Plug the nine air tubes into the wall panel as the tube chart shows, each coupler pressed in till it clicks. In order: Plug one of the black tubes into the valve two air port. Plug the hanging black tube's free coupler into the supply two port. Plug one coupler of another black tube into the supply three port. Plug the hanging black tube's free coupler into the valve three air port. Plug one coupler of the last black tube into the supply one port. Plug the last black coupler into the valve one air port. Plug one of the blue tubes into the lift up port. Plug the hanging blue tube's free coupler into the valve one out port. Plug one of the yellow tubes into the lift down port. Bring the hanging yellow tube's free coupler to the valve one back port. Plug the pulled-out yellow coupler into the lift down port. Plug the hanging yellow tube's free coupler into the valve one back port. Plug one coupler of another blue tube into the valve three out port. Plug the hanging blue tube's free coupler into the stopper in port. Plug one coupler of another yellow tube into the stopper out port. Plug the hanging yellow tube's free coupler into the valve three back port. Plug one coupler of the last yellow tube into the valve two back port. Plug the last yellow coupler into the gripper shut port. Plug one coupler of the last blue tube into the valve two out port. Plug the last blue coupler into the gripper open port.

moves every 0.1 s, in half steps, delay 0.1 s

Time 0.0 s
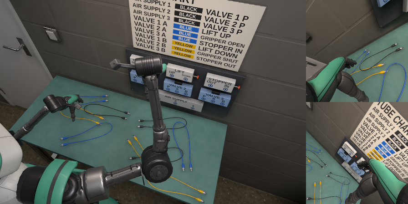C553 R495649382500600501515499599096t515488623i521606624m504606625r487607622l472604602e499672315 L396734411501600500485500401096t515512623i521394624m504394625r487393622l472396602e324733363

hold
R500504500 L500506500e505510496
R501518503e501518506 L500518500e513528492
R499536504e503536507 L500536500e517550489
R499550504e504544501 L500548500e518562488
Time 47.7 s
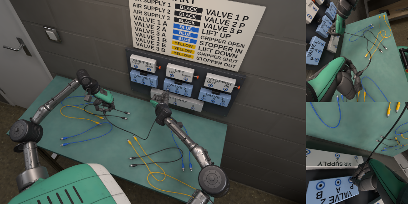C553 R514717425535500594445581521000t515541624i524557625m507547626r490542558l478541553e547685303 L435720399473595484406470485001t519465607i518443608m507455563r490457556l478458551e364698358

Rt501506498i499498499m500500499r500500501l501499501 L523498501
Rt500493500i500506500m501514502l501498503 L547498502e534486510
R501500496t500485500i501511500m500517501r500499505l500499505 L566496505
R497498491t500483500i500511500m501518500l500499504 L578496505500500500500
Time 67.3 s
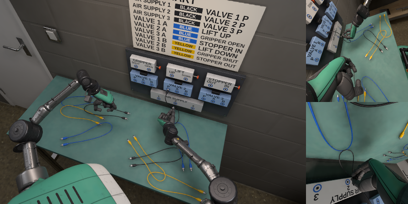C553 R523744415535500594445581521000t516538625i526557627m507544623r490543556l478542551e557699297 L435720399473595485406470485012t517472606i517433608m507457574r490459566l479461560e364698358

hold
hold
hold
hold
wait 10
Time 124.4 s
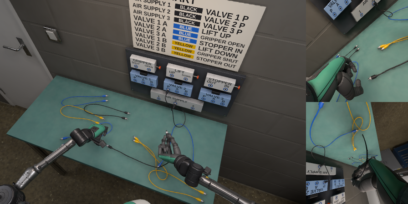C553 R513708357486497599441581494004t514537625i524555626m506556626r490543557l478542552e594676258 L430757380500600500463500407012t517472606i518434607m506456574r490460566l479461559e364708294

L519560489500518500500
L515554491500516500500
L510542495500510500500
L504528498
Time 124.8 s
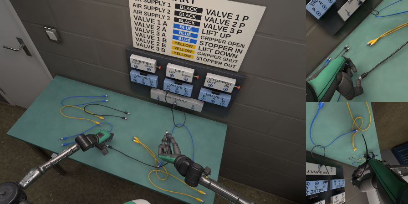C553 R513708357486497599441581494004t514537625i524555626m506556626r490543557l478542552e594676258 L434771378499600499449499414012t517472606i518434607m506456574r490460566l479461559e364709296

L501522498
L500516500
L500510500
hold
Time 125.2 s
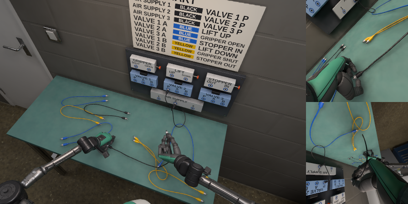C553 R513708357486497599441581494004t514537625i524555626m506556626r490543557l478542552e594676258 L435777378500600500448499415012t517472606i518434607m506456574r490460566l479461559e365709297

Li499499501
hold
Lt500498500i499501501
Lt500495500i500504501
hold
Li500504501
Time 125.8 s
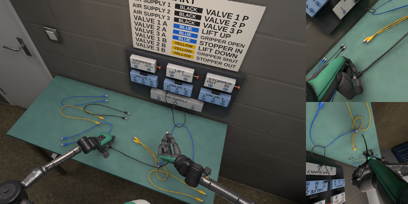C553 R513708357486497599441581494004t514537625i525555626m506556626r490543557l478542552e594676258 L435777378500600500448500415008t517469606i518436607m506456574r490460566l479461559e365709297

Lt500498500i500504501
L497502498i500504501
Lt500498500i500504500
Lt500497500i500505500
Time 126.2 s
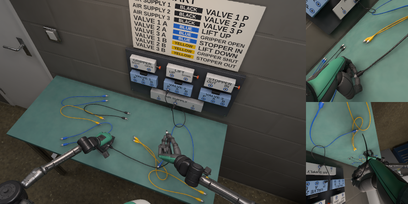C553 R513708357486497599441581494004t514537625i525555626m506556626r490543557l478542552e594676258 L435777378500600500448500415003t517467606i518440608m506456574r490460566l479461559e365709297

Lt500500499i500501499
Lt501497498i501504498m500500498r500500498l500500499
Lt501493496i501507496m500500497r500500497l501500497
Lt501492496m500500497
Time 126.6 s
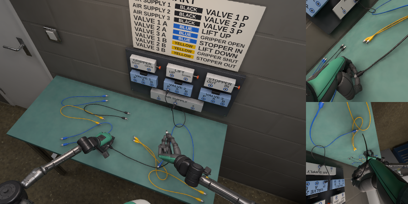C553 R513708357486497599441581494004t514537625i524555626m506556626r490543557l478542552e594676258 L435777378500600500448500415002t517466606i519442607m506456573r490460565l478461559e365709297

Lt501495498i501505498
L500500500t500499500i500501500m500500501r500500501l500500501
L500498500t500501500i500499500m500500502r500500502
L500496500t500502500i500498500
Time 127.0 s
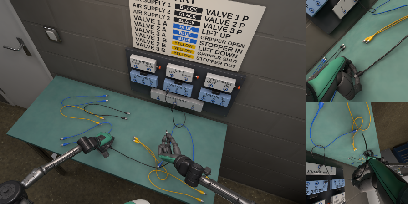C553 R513708357486497599441581494004t514537625i525555626m506556626r490543557l478542552e594676258 L435777378500600500448499415001t518466606i519442607m506456571r490460564l479461557e365709297

L500492500t500503501i500498500l500500501
L500478500t500503501i500497500
L500462500t500504500i499495500
L500442500t500503500i499495501m500500501l500500501
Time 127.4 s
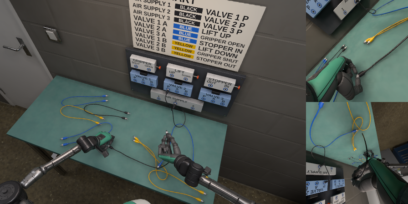C553 R513708357486497599441581494004t514537625i524555626m506556626r490543557l478542552e594676258 L435774378500600500448499415006t518469607i518439607m506456573r490460565l479461558e365709297

L502426501r500500501
L496424502t500501500m500500501
L491432506i500499500
L491454506
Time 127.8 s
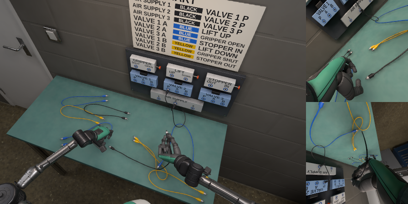C553 R513708357486497599441581494004t514537625i525555626m506556626r490543557l478542552e594676258 L434759378499600500448500415011t518472606i518434608m506456574r490460566l478461559e364708295

L495474504
L497490501
hold
hold
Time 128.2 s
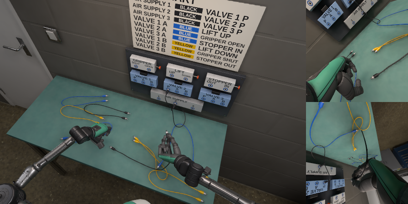C553 R513708357486497599441581494004t514537625i525555626m506556626r490543557l478542552e594676258 L433754379499600500448499415012t518472606i518434608m506456574r490460566l478461559e364707295

hold
hold
hold
hold
